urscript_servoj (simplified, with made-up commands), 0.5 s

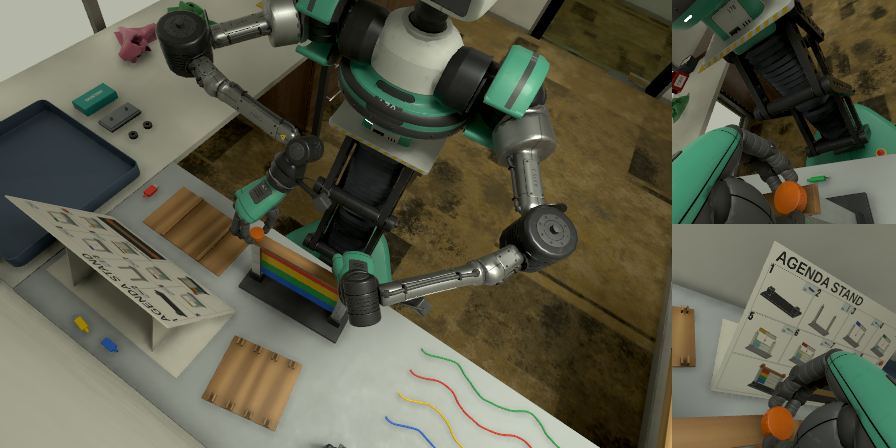R joints 84 42 -93 124 46 -100 111, 427 -109 229, 1 1 -100, 86 -50 0, 22, tips 15 28 125, 25 64 126, 7 66 125, -10 43 56, -22 42 51. L joints 82 34 -85 79 117 -102 -110, 425 122 228, 0 -1 -100, 93 37 0, 22, tips 15 -29 124, 24 -66 125, 6 -66 125, -11 -43 56, -22 -42 51. Torso joints 357. Base. Camera 786 142 990, -52 -13 -84, -48 87 16
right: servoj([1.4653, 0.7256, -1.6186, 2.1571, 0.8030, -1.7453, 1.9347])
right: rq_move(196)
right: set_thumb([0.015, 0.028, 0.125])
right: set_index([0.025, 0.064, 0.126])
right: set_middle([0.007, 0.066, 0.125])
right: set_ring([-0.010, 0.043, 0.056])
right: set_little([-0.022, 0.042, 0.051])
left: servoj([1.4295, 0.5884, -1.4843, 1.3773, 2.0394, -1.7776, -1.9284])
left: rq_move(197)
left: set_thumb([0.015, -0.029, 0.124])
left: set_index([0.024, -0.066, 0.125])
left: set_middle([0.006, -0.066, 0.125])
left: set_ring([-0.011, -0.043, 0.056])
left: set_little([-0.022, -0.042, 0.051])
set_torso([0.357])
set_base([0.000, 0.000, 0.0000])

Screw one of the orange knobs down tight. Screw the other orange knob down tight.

right: servoj([1.4639, 0.6273, -1.6023, 2.0685, 0.8853, -1.9036, 2.1368])
right: rq_move(236)
right: set_thumb([0.018, 0.046, 0.120])
right: set_index([0.022, 0.053, 0.122])
right: set_middle([0.006, 0.059, 0.122])
right: set_ring([-0.010, 0.042, 0.056])
left: servoj([1.4659, 0.5149, -1.5305, 1.3317, 2.0056, -1.8824, -2.1130])
left: rq_move(236)
left: set_thumb([0.015, -0.044, 0.120])
left: set_index([0.023, -0.059, 0.123])
left: set_middle([0.006, -0.059, 0.123])
left: set_ring([-0.011, -0.043, 0.055])
set_torso([0.356])
set_base([0.000, 0.000, 0.0001])
